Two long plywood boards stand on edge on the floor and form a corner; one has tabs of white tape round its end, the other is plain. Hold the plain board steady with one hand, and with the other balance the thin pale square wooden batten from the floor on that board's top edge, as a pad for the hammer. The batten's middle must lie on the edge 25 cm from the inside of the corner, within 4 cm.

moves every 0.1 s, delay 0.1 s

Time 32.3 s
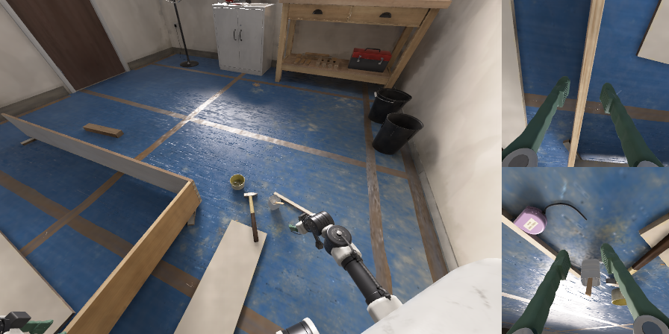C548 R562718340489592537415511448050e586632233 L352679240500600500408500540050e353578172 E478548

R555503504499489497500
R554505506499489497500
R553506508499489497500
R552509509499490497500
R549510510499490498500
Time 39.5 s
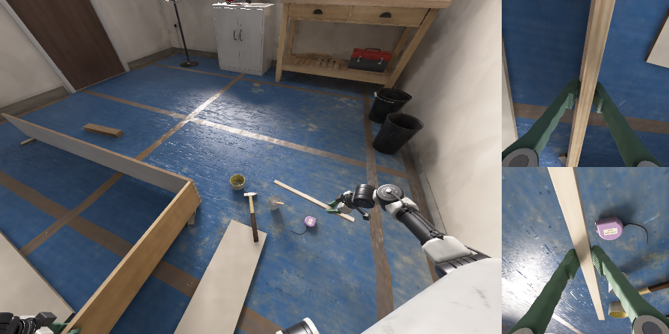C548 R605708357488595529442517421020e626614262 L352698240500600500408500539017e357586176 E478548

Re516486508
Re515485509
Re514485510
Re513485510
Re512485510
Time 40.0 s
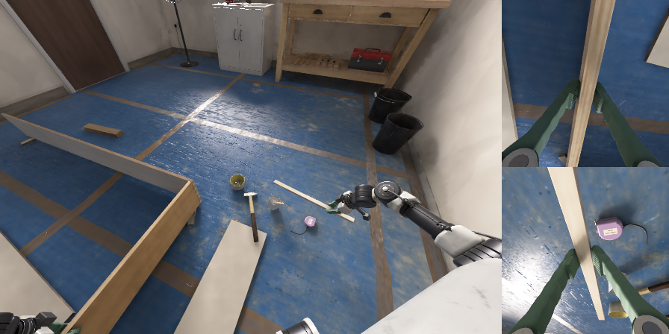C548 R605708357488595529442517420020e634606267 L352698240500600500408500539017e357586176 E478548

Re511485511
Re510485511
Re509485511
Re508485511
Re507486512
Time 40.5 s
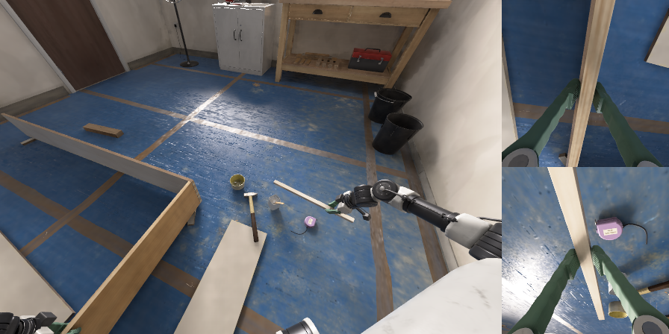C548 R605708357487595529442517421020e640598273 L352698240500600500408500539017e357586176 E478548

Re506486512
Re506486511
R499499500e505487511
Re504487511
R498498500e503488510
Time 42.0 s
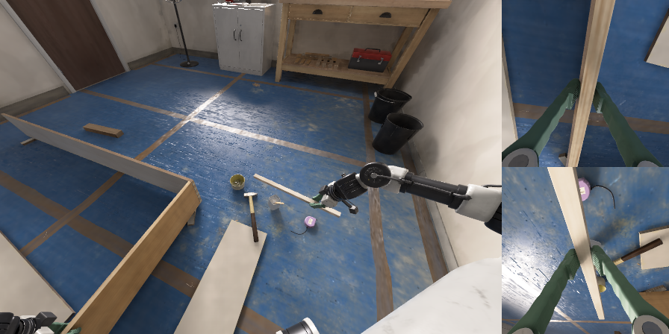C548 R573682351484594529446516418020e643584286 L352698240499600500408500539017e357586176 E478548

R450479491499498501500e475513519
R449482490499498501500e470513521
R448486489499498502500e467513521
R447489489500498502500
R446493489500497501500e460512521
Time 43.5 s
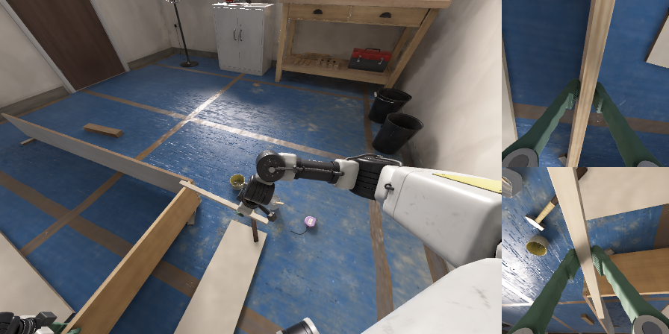C548 R487667333476594524454511412020e578592318 L352698240499600500408500539017e357586176 E478548

R446497488500498502500
R446499488500498502500
R447502488e453496492
R448505488500498501500
R448508489
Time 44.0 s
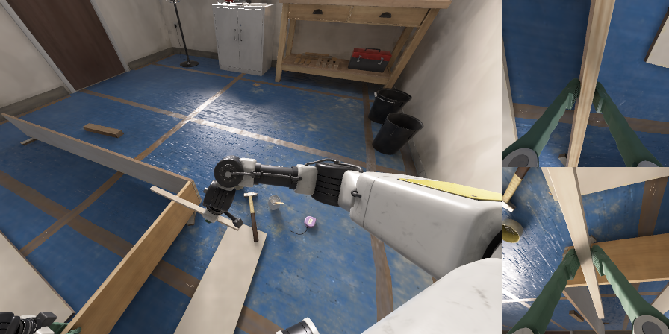C548 R457667326473594522457509410020e551592314 L352698240499600500408500539017e357586176 E478548

R449513489
R451515491501499501500
R456516492
R462517493500499501500
R468516495
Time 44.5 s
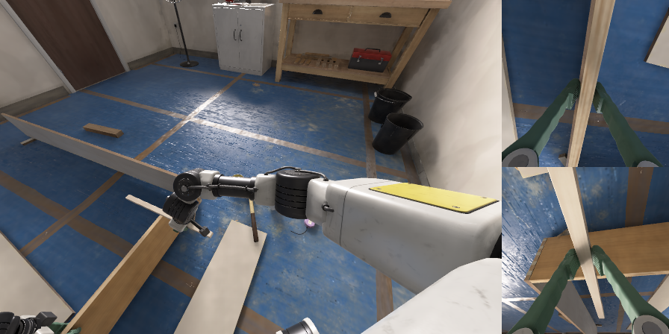C548 R430674321473594521459509409020e525589304 L352698240499600500408500539017e357586176 E478548

R474513496
R480510497501500500500
R486508498
R493504499
hold
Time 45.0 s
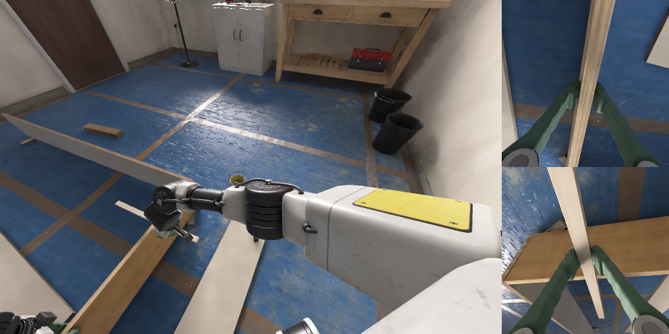C548 R417681319474594520460509409020e509584291 L352698240499600500408500539017e357586176 E478548

R500500500500500500500 L500500500500500500500
hold
hold
hold
hold
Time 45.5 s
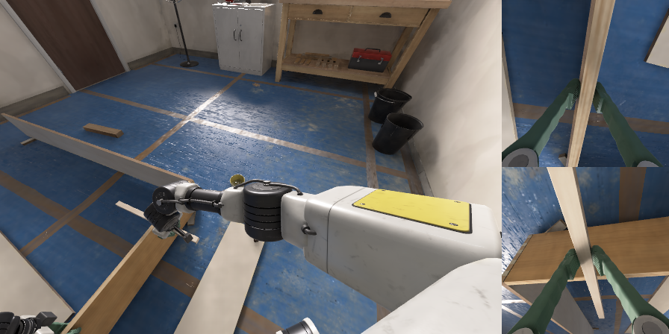C548 R417681319474594520460509409020e509584291 L352698240499600500408500539017e357586176 E478548

R502500507502495500500
R504502515505490500500
R505504521507487500500
R503504522507486500500
R502503522507487500500
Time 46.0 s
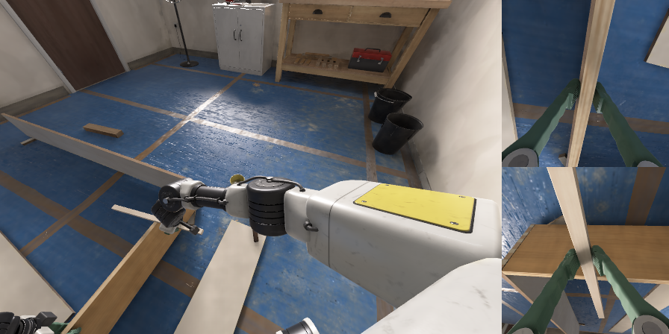C548 R419682325472593523475516405020e511584294 L352698240499600500408500539017e357586176 E478548

R501503520506488501500
R500505513504493501500
R500508505
R499507499501500500500
R500505500e499504496
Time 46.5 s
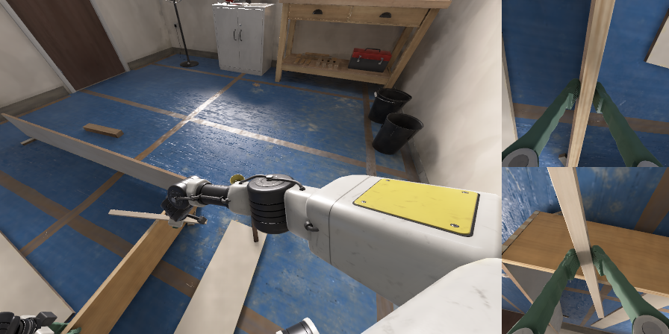C548 R420685332468591525488523403020e512583295 L352698240499600500408500539017e357586176 E478548

R499504498e499504496
Re500504498
hold
hold
R500501501
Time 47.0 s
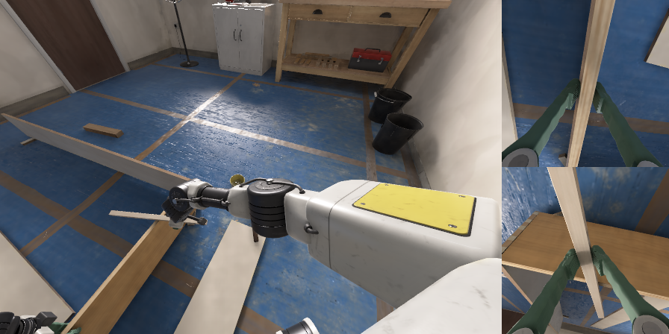C548 R419687332468591526489523403020e511585294 L352698240499600500408500539017e357586176 E478548

R500502501
hold
hold
R500501500
hold
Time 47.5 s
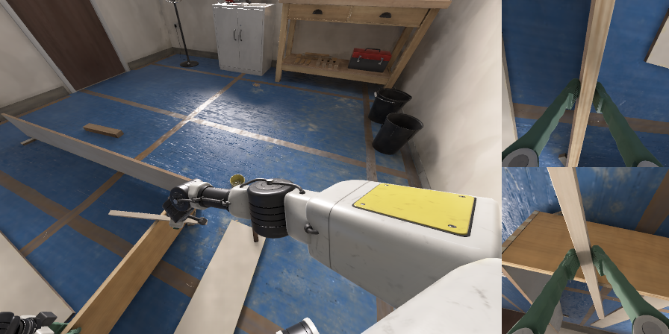C548 R419687332467591526488523403020e512585294 L352698240499600500408500539017e357586176 E478548

hold
R500501500500500499540
R500501500500500499540
R500500500500500499540
R501500500500500499540
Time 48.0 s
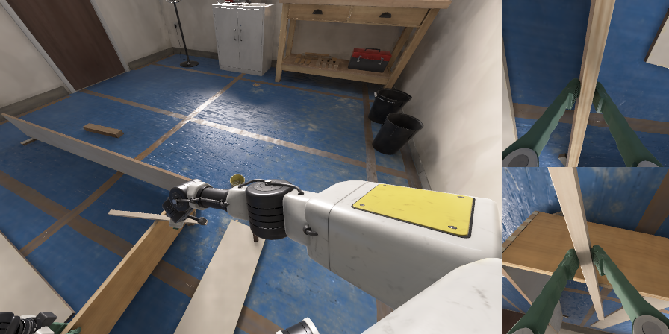C548 R419687332468591526489523403026e511585293 L352698240499600500408500539017e357586176 E478548

R500499500500500500500
hold
hold
hold
R500499500
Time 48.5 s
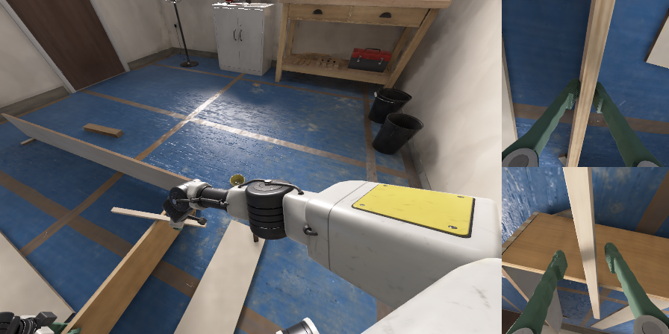C548 R419687332468591526489523403062e511585293 L352698240499600500408500539017e357586176 E478548

R500491500
R501482500
R504472499
R509465498
R517464497
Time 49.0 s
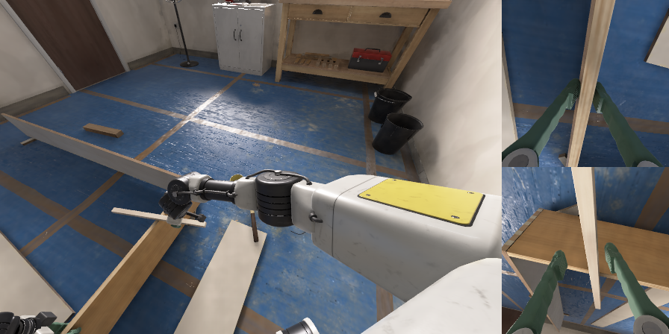C548 R421678332468591526488524404062e516584299 L352698240499600500408500539017e357586176 E478548

R526467496e532498526
R533471495e535500524
R538476494e536504520
R536484493e531505514
R521493496
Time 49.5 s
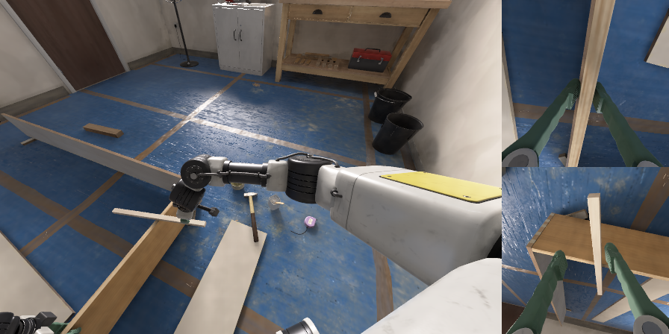C548 R437661329467591526488524404062e535584313 L352698240499600500408500539017e357586176 E478548

hold
hold
hold
L500500500500500500540
L500500500500500500540
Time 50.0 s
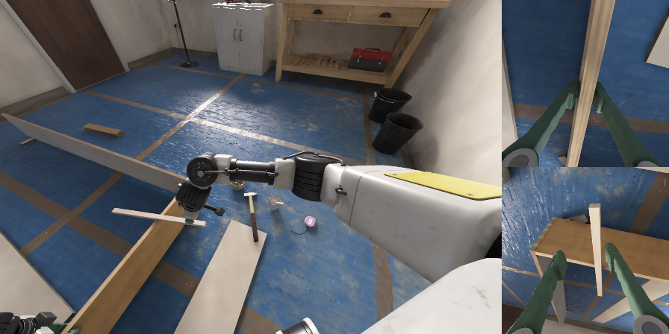C548 R440660329468591526489523403062e539585314 L352698240499600500408500539017e357586176 E478548

L500500500500500500540
L500500500500500500533
hold
hold
L500495500
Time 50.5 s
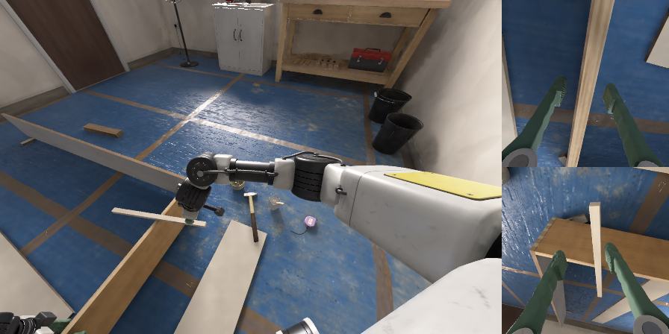C548 R440660329468591526489523403062e539585314 L352698240499600500408500539060e357586176 E478548

L500480500
L500463500
L501452500
L504448499e484465497
L510449496e482457498
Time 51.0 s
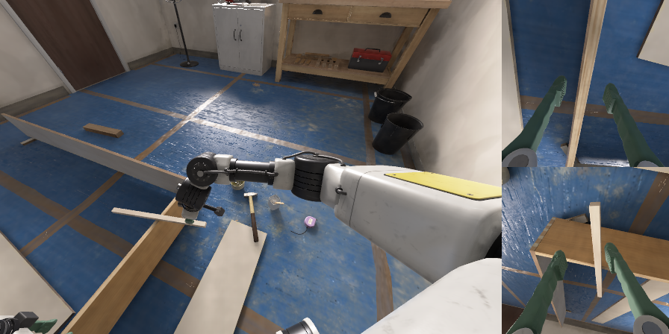C548 R440660329468591526489523403062e539585314 L353681240499600500408499539060e353579173 E478548

L514458493e487464497
L510478494e494481499
Le498494501
R500500500
hold
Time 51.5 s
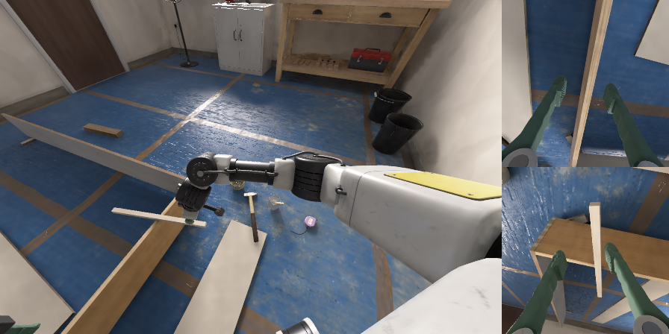C548 R440660329468591526489523403062e539585314 L357667238499600500408499539060e348564172 E478548

hold
hold
hold
hold
hold
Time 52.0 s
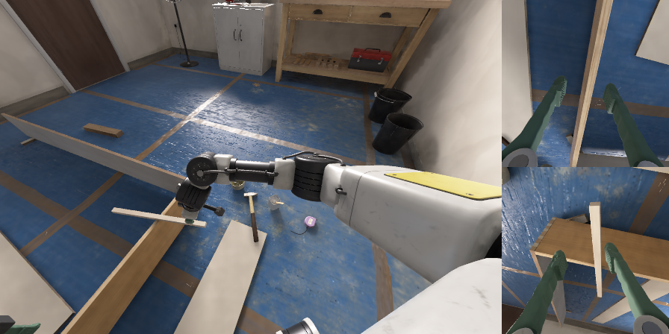C548 R440660329468591526489523403062e539585314 L357667238499600500408500539060e348564172 E478548

hold
hold
hold
hold
hold
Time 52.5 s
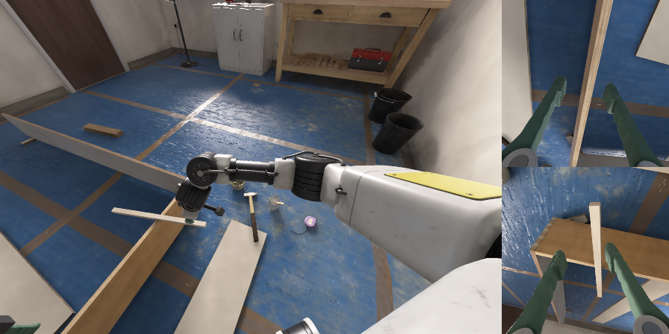C548 R440660329468591526489523403062e539585314 L357667238499600500408500539060e348564172 E478548

done
